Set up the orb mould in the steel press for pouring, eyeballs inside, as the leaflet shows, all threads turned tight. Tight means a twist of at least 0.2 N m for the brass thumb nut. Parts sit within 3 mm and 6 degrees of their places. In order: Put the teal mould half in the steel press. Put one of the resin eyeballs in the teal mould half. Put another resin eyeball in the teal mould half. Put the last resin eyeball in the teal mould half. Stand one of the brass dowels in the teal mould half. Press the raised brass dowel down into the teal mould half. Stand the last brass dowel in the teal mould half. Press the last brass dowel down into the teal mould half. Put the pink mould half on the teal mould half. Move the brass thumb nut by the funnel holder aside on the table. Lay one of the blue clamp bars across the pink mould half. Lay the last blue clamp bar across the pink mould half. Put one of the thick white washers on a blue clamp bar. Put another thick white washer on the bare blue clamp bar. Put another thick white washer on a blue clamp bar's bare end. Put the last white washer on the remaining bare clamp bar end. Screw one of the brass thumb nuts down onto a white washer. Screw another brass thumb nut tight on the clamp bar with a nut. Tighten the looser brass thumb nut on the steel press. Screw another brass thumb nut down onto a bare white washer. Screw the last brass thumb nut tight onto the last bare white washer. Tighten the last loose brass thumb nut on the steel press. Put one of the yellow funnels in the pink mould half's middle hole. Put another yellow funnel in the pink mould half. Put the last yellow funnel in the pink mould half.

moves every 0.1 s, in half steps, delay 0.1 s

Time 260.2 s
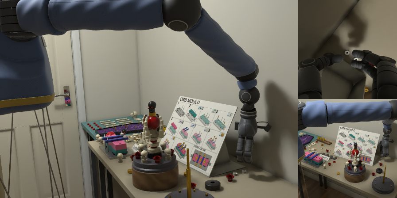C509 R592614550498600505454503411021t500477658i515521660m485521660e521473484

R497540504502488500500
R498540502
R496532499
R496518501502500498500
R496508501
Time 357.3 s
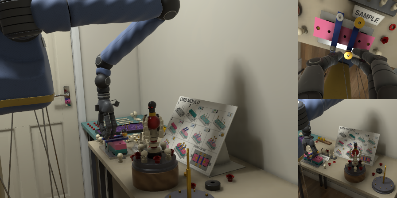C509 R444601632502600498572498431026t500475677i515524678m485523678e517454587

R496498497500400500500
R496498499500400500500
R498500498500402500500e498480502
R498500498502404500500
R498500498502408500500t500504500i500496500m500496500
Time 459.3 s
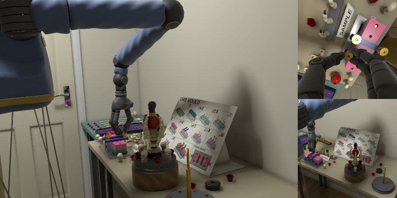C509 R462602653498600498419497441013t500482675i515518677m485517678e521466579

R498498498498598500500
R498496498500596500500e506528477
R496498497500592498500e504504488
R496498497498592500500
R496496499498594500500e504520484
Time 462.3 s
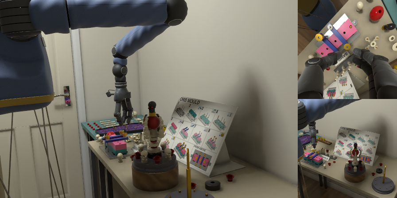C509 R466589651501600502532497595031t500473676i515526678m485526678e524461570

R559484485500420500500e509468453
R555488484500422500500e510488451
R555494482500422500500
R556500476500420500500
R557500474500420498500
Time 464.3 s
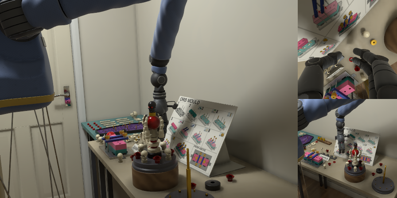C509 R510601604499600499475499403031t500473676i515526678m485526678e526439527

R488516433502412500500e495488465
R486518433500412500500
R483514437500412500500
R481516438500416500500e498512449
R482516447500426500500e500546421
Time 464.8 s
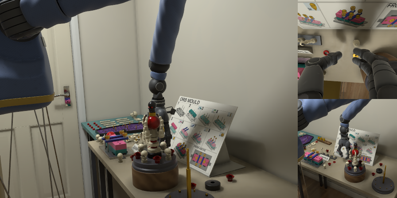C509 R508605587500600500547500412031t500473676i515526678m485526678e525436520

R482518457500438500500e499572403
R488518470500456500500e498566423
R492516485500476500500e498544457
R496506497500490500500
hold
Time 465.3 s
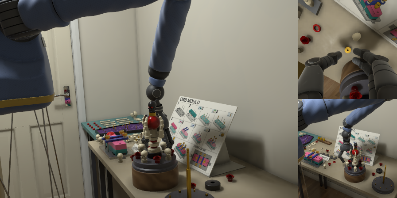C509 R505610577500600500583500444031t500473676i515526678m485526678e525449503

hold
hold
hold
hold
hold
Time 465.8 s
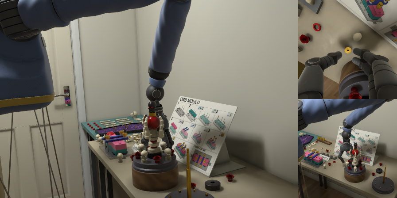C509 R504611577500600500584500445031t500473676i515526678m485526678e525449502

hold
hold
R497506504e501516494
R497518504e500538484
R498530502e500556474
R498538500e499566469
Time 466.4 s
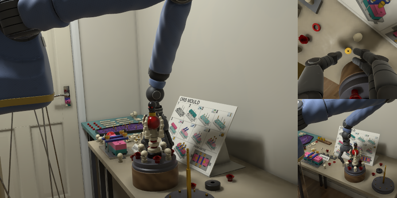C509 R504613577500600500584500445031t500473676i515526678m485526678e525452501

R498534500e499562480
R498530500e498552484
R497518504500500498500
R496508501
R498500502
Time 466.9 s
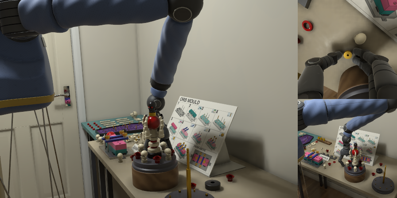C509 R505622577500600500584500445031t500473676i515526678m485526678e525466498

Re495522477
Rt500504500i500497500m500497500
Rt500505500i500496500m500496500
hold
Rt500505500i500496500m500496500
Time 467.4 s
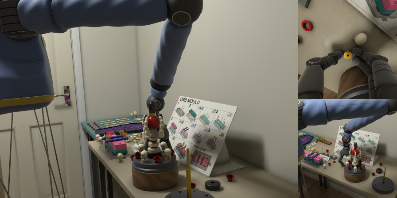C509 R505622577500600500584500445026t500475676i515524678m485524678e524468495

Rt500505500i500496500m500496500
Rm500496500
Rt500505500i500496500m500496500
Rt500499500i500501500m500496500
Rt500503499i500499500m500499500
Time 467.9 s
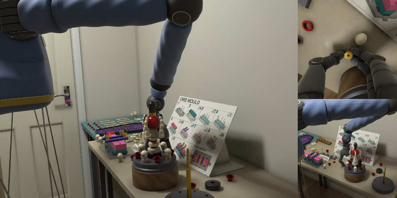C509 R504622577500600500584500445017t500480677i515519678m485519678e524468495

Rt500507497i500496498m500496498
Rt500512495i500492497m500494497
Rm500493497
Ri500492498m500492498
Rt500509497m500492498
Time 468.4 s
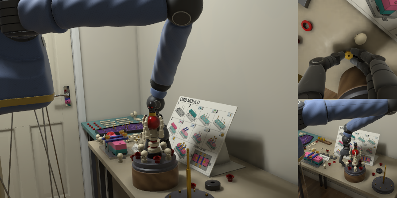C509 R505622577500600500584500445013t500483675i515518677m485518677e524468495

hold
hold
hold
R498488502e498502488
R496476501500498500500e494506475
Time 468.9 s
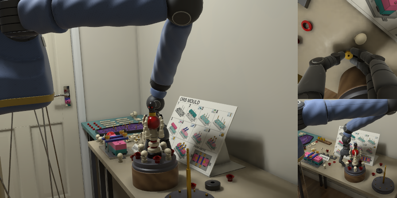C509 R505622577500600500584500445013t500482676i515518677m485518677e524468495

R493468505500496500500e493512469
R486468512500494500500e492524472
R469474530498486500500e500534498
R450476547498476500500e510520540
R436476563500468500500e518500569
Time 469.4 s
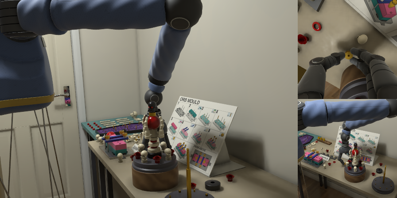C509 R500615581500600500588500452013t500482676i515518678m485518678e524473495

R430470570500466498500
R426462574500464498500
R427460570500462500500
R429456566500462500500
R429454566500464500500
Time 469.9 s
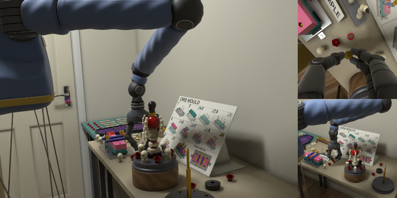C509 R484608598501600500598499480013t500482676i515518678m485518678e528471515

R431452566500464500500e505468602
R429452568500464500500e500470607
R429454570500462500500e494474606
R427458570500462500500
R427464570500464500500
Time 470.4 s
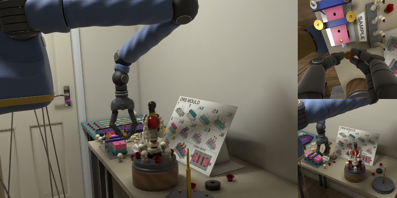C509 R466596616502600500599498514013t500482676i515518678m485518678e529463544

R426470572500464500500
R429486570500464500500
R431496568500466500500e472498603
R441508556500472500500e470492592
R455516542502478500500e476494567
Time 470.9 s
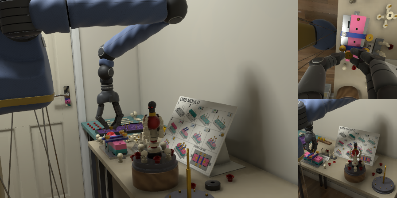C509 R447591634502600501589498545013t500482676i515518678m485518678e522460574

R474520522502486500500e490512529
R488514510
R494510501500498500500
hold
hold
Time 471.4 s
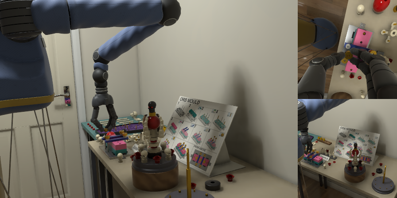C509 R441595640502600501583498555013t500482676i515518678m485518678e518461585

hold
hold
hold
hold
R493500507
R487502516
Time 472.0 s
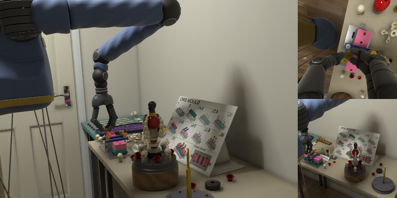C509 R441595640502600501583498555013t500482676i515518678m485518678e518461585

R485506520
R487510518
R490510511
R495508503
hold
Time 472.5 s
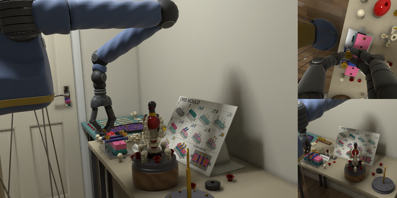C509 R439597644502600501583498555013t500482676i515518678m485518678e517464590

hold
hold
hold
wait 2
R498500500t500508497m500492496
R498502500
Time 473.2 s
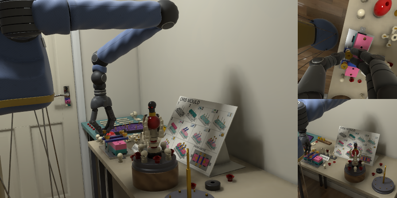C509 R439598644502600501583498555013t500482676i515518678m485518678e517464590

R498502500498500498500
R498502502
R498504502
R498506502
R498506500
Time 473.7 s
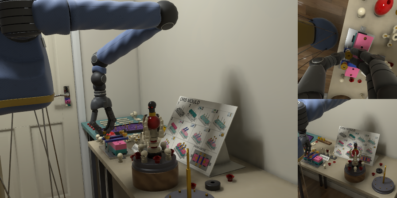C509 R439599643503600500583497555013t500482676i515518677m485517677e516465591

R498504500
R498504502
R498504502
R498504502
R498502502
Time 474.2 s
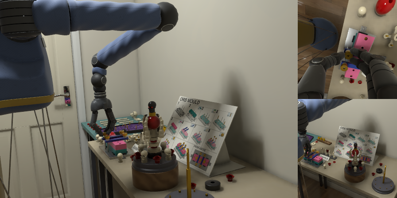C509 R439601643503600500583497555013t500482676i515517677m485517677e516467591

hold
hold
R498498502502522500500
R497498504502548500500
R497500504500572500500
R497498504500590500500
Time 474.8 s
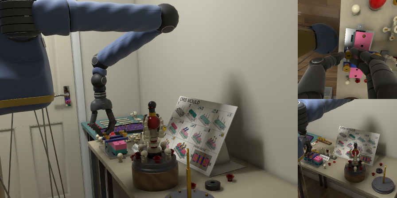C509 R439601643503600501594497535013t500482676i515517677m485517677e517468590

R499498504500598500500e503516490
R499500506498598500500
R499500506498600500500i500493497m500493498
R499498504498600500500
R499498504500600498500
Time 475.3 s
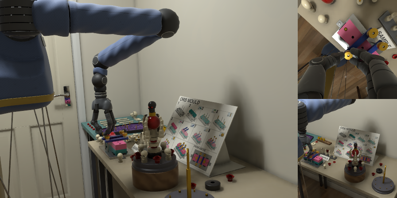C509 R439601644502600498581498441013t500482676i515517677m485517677e517475588

R499500504500600498500
R502498502498600500500
R502498502498600500500e507520481
R502500502498600500500
R502498502500602500500
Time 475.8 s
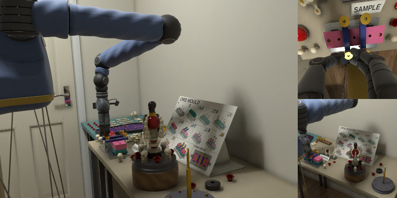C509 R440601645500600497511497401013t500482676i515517677m485518677e518480585

R502498500500600498500
R500500500498600498500e505520483
R500500500498598500500e505484493
R500498500498594500500e507470495
R500498498500592500500
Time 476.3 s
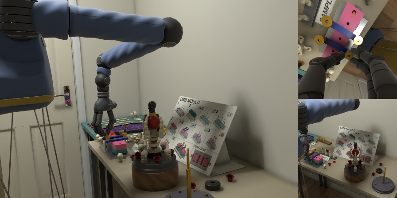C509 R440601644498600498428497431013t500482676i515517677m485518677e519483581

R498498498500596500500e506518477
R498498498500598500500
R498500498498600500500
R498498500498598500500e502520484
R496498499498598500500e504506488
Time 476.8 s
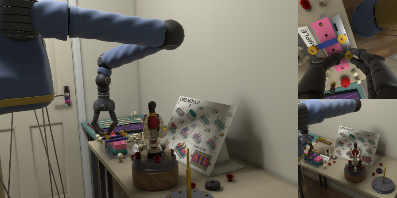C509 R441601644497600500401497512013t500482676i515517677m485518677e520486577

R496498499500596500500e504474499
R496498499500592500500e502476502
R496498499500590500500
R496498499500592500500
R496498501498594500500e501518494
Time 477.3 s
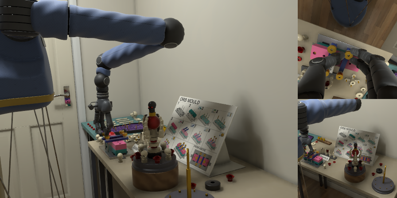C509 R440601643499600502445497583013t500482676i515517677m485517677e521485577

R496498501498594500500e500502502
R496498501500592500500e498470514
R495498503500586500500e497464518
R495498503500572500500e497454522
R498498502500552500500t500507498i500495498m500495498e498464514
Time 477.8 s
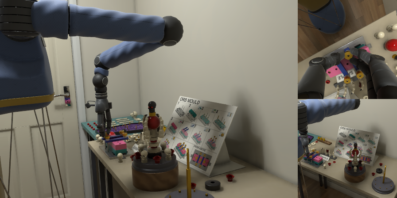C509 R439601643501600503529497596013t500482676i515517677m485517677e519480582

R498498502500530500500t500502500i500499500m500499500
R498498502500514500500t500499500i500502500m500501500
Rt500498499i500503500m500503500
Rt500497499i500504500m500504500
hold
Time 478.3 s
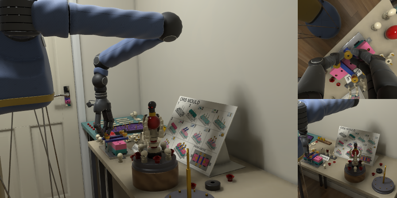C509 R439601643501600503542497591018t500479676i515519677m485519677e519478583

Ri500503500m500502500
R498500500500496500500t500498500
R498500500500474500500t500498501i500502501m500501501
R500498500500450500500m500502501e503486494
R500496500500428500500
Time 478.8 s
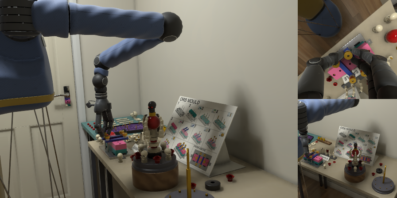C509 R439601643501600503530497595024t500476676i515522678m485522678e519478582

R500494502500414500500t500499500
R500494502500406500500e500478498
R500496502500406500500
R500498502500406500500
R500500502502406500500
